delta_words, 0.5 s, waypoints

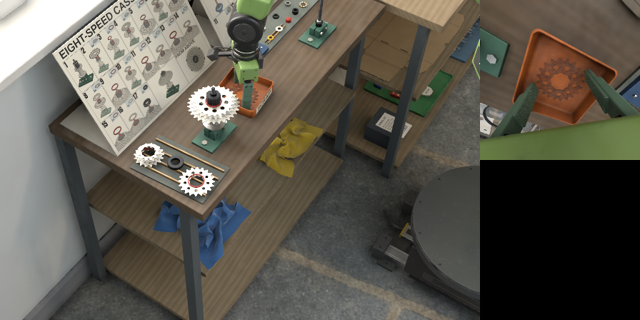R 18 1412 1374, -4 100 -1, -21 0 98, 87. Base. Camera 1427, 1 78 63, 100 -1 0

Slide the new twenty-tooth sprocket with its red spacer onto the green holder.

R left 7 up 133 near 20 cw 5 B500500500
